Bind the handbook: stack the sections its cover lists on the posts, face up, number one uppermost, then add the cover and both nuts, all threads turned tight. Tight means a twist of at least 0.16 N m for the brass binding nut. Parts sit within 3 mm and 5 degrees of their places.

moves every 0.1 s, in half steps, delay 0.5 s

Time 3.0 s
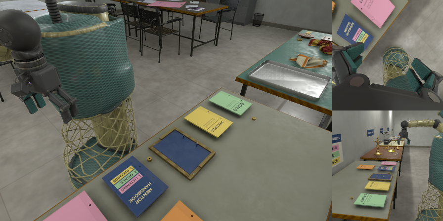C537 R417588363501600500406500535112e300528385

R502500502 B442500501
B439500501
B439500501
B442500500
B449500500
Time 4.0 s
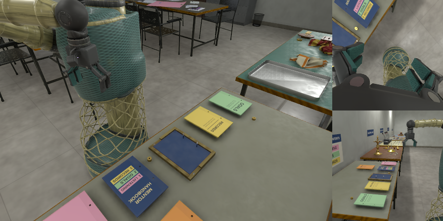C537 R434588405500600500406500535112e315528425

B500500516
B500500525
B501500533
R502500500 B501500540
R502500500 B500500546
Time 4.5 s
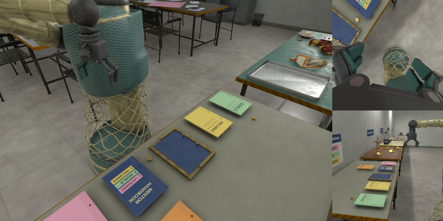C537 R439588414500600500406500534112e321528436

B500500553
B500500559
B500500565
R502500500 B500500570
B500500574
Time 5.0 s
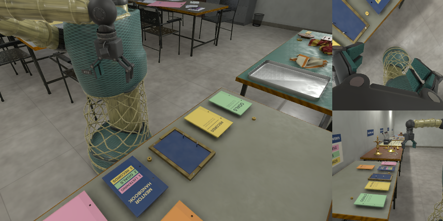C537 R453588418500600501403500524112e331528429

B500500577
B500500580
B500500582
B500500584
B500500585
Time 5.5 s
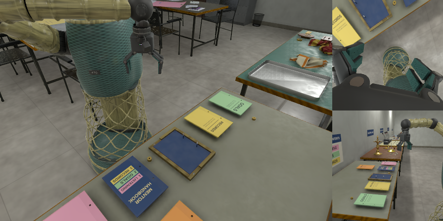C537 R482588434500600501400500500112e359528415

B500500584
R500500502 B500500583
B500500582
B500500580
R500500500 B500500577
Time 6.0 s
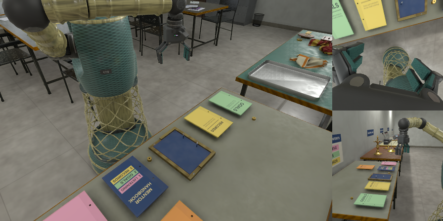C537 R511588462500600501405500470112e400528407

B500500572
B500500568
B500500564
B500500558
B500500552
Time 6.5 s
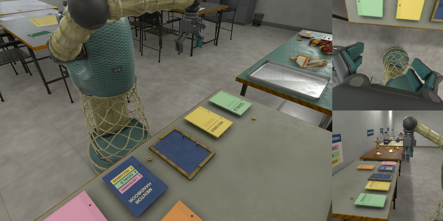C537 R531588498500600500418500442112e442527412

R498500498 B500500545
B500500538
B500500530
B500500523
B500500515
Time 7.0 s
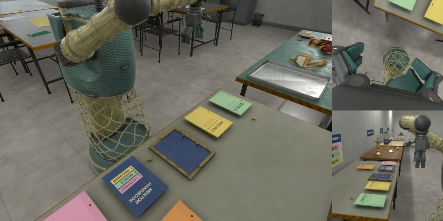C537 R539588529500600500434500424112e474528425

R500498498 B500500507
hold
hold
hold
hold
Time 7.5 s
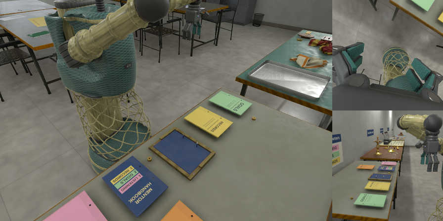C537 R539588545500600500444500417112e489528435

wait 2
Re502496498
hold
R500502500e504490499
Re504488499
Re504484499
Re506486499
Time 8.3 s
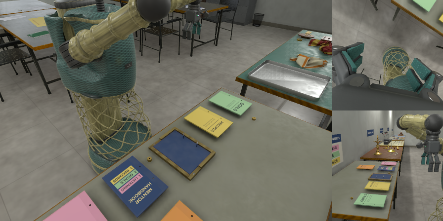C537 R539588545500600500444500417112e490528436

Re507482497
Re507482497
Re507482497
Re509480497
Re509476497
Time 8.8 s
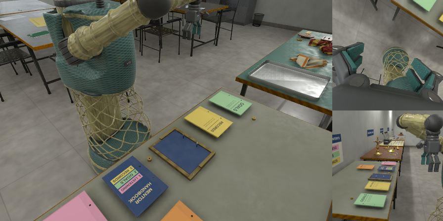C537 R539588545499600500444500417112e491525435

R500500500e508476499
Re508478499
R500502498e508478499
Re508478499
R500500500e508478499
